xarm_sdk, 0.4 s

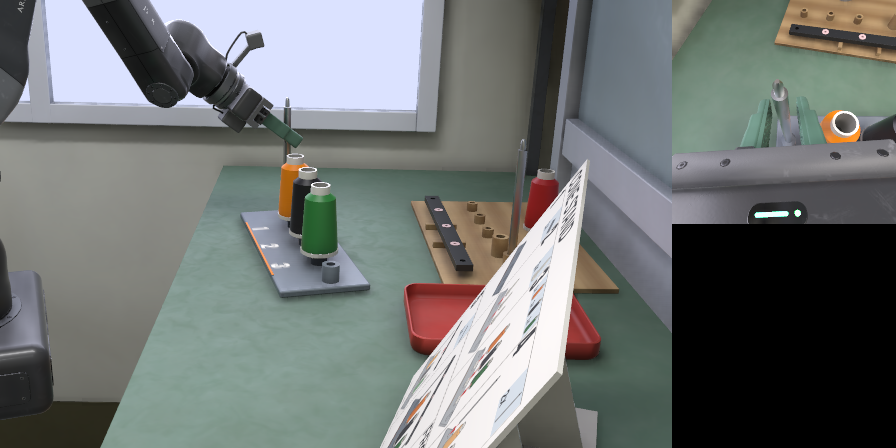R 569 224 144, 79 0 -62, 0 -100 0, 26. Base. Camera 170 -1023 460, 34 88 -33, 94 -35 3
arm.set_servo_cartesian([568.6, 224.2, 143.8, 179.9, -51.9, -0.2])
arm.set_gripper_position(199)
base.move(0.0, 0.0, 0.0)

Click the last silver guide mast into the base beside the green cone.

arm.set_servo_cartesian([524.2, 208.3, 217.6, 179.9, -51.9, -0.6])
arm.set_gripper_position(238)
